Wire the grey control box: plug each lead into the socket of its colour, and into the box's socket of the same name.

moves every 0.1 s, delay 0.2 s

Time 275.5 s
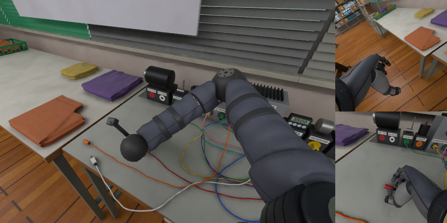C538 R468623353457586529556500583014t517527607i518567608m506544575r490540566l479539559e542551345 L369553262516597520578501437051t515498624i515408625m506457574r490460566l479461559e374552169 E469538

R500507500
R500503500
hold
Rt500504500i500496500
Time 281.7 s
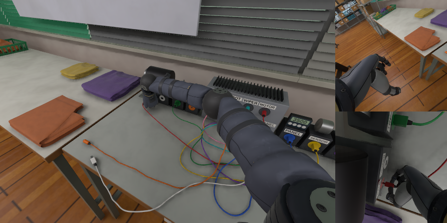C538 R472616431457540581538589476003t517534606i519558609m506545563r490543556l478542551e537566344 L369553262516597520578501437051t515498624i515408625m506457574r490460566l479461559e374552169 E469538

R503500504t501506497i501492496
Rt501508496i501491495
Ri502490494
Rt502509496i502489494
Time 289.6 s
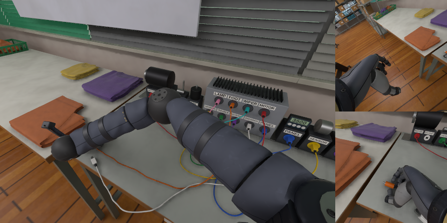C538 R415628356455586525548500588013t517527607i517567608m506544575r490540566l479539560e498559331 L369554262516597520578501437051t515498624i515408625m506457574r490460566l479461559e374552169 E469538

Ri500495500
Rt500502500i500495500
Ri500495500
Rt500502500i501495500
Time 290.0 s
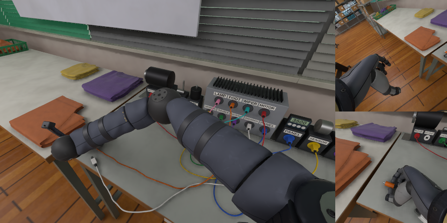C538 R415628356455586525548500588007t517531607i518562608m506544575r490540566l479539560e498559331 L369554262516597520578501437051t515498624i515408625m506457574r490460566l479461559e374552169 E469538

Rt500499499i500499499
Rt501507496i502492495m500500498r500500498l500500499
Rt502516491i503485490m500500497r500500497l500500497
Rt503521488i504481487m500500497r500500497l501500497
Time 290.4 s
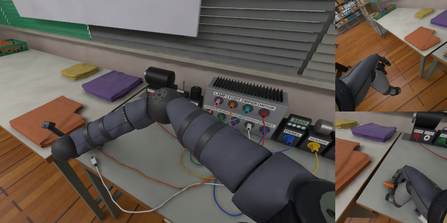C538 R415628356455586525548500588004t517532606i519558607m506544574r490540566l479539559e498559331 L369554262516597520578501437051t515498624i515408625m506457574r490460566l479461559e374552169 E469538

R500500500m500500497r500500497
Rt502519490i503481489m500500497r500500497l501501498
Rt502515493i503485492m500500497r500500497l500500498
Rt501510495i502489494m500500497r500500497l500500498
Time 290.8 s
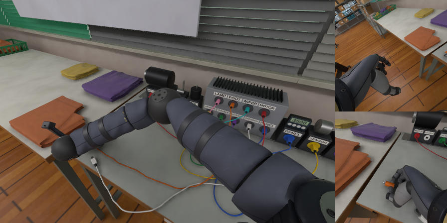C538 R415628356455586525548500588001t518535605i519558607m506544570r490540562l479540556e498559331 L369554262516597520578501437051t515498624i515408625m506457574r490460566l479461559e374552169 E469538

Rt501509496i502490495m500500497r500500497l500500498
R501500500m500500497l500501498
R504495501499503502500m500500497r500501498l500501498
R507490502498506504500
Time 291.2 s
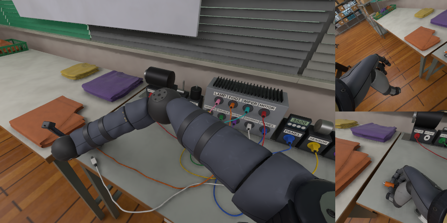C538 R415628356455586525548500588002t517534606i519558608m506544566r491540558l479540553e498559331 L369554262516597520578501437051t515498624i515408625m506457574r490460566l479461559e374552169 E469538

R513488504497510507500m500501498l500501499
R519488505497513509500r499501499l500501499
R525488507497514510500
R530489508496515510500
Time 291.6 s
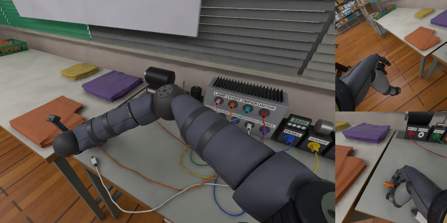C538 R420623358450582528559508580002t517534606i519558608m506545563r490541557l478541552e503557334 L369554262516597520578501437051t515498624i515408625m506457574r490460566l479461559e374552169 E469538

R535489510496515510500r500502499
R539490511496515510500
R542491512496515511500t502510494i502489493
R545491513496515510500t502511494i502488493
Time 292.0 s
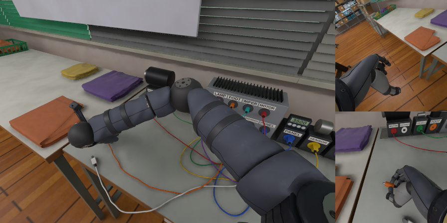C538 R432619362446577534571521567003t517534606i519558608m506545563r490542556l478542551e512555338 L369554262516597520578500437051t515498624i515408625m506457574r490460566l479461559e374552169 E469538

R547491514496514510500
R549492515496514510500t501510495i499489493
R549494516496514510500t502509496
R549495516496514509500i500490494
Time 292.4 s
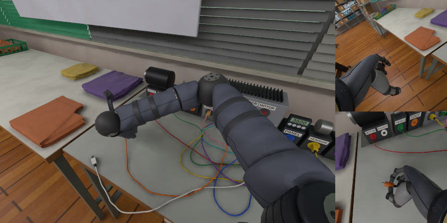C538 R455614368442569543580538546002t517534606i520558608m506545563r490543556l478542551e537554345 L369554262516597520578500437051t515498624i515408625m506457574r490460566l479461559e374552169 E469538

R549496515496514509500
R549495515496514509500
R549497516496514510500e547500492
R548498517497514510500e547499489 Le500500500
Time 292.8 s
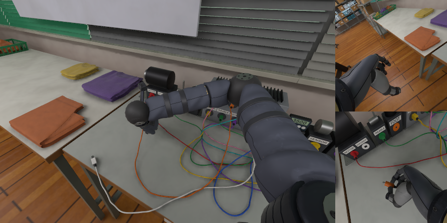C538 R473612375443564551582550529003t518534606i518558608m506545563r490543556l478542551e553555345 L369554262516597520578500437051t515498624i515408625m506457574r490460566l479461559e374552169 E469538

R548499517497514510500e546501486
R547501517496514509500e543503484
R544500517496515510500
R542502516496515510500
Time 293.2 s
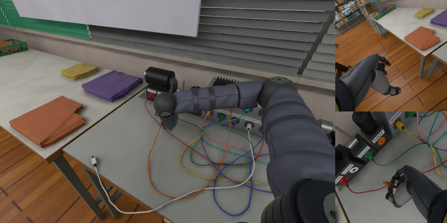C538 R494611382445559559577563509003t518534606i518558608m506545563r490543556l478542551e574555340 L369554262516597520578501437051t515498624i515408625m506457574r490460566l479461559e374552168 E469538

R538504516496515510500
R534506516496515510500
R530507515496515510500
R525508514496514510500
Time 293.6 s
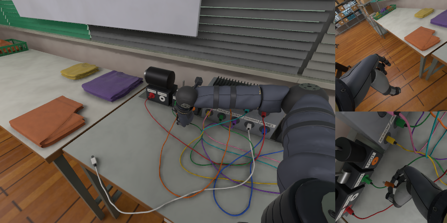C538 R512612390451554568566574488003t518534606i518558608m506545563r490543556l478542551e588557333 L369554262516597520578501437051t515498624i515408625m506457574r490460566l479461559e374552169 E469538

R518510512497511508500
R512510511498508506500t500511495i502489495
R508507508499505503500
R505502505
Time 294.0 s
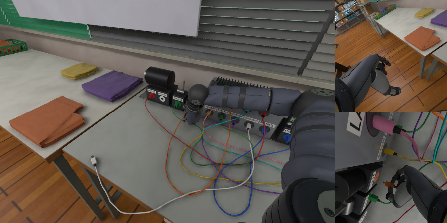C538 R522616396457552574552581473003t518534606i518558608m506545563r490543556l478542551e594558329 L369554262516597520578501437051t515498624i515408625m506457574r490460566l479461559e374552169 E469538

R502500503
hold
hold
hold
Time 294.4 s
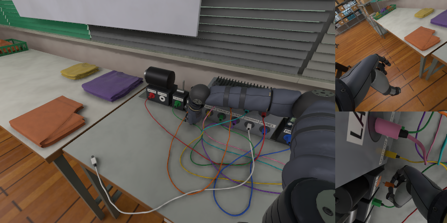C538 R524617398458552575550582471002t517534606i518558609m506545563r490543556l478542551e595559328 L369554262516597520578501437051t515498624i515408625m506457574r490460566l479461559e374552169 E469538

hold
R501499503499501501500t501509495
R502499505498503501500t501508496i502491495
R502500505t501507497
R502500504i501492496
R503500504t501506497
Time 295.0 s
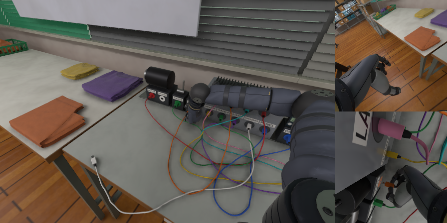C538 R524617399459552575548582469003t517534606i518558609m506545563r490543556l478542551e594559329 L369554262516597520578501437051t515498624i515408625m506457574r490460566l479461559e374552169 E469538

R503500504i501493496
R502500504
R502499504t501506498
Rt502507497i502492496 L500500500
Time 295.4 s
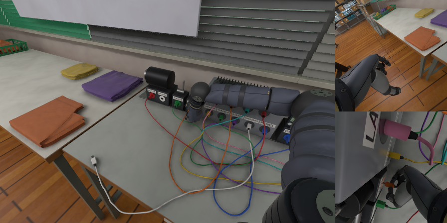C538 R525617401460553575548582469003t517534606i518558609m506545563r490543556l478542551e594559329 L369554262516597520578501437051t515498624i515408625m506457574r490460566l479461559e374552169 E469538

Rt502508497i502491496
Rt502509496i502490495
Rt502510495i502489494
Rt502511495i502488494
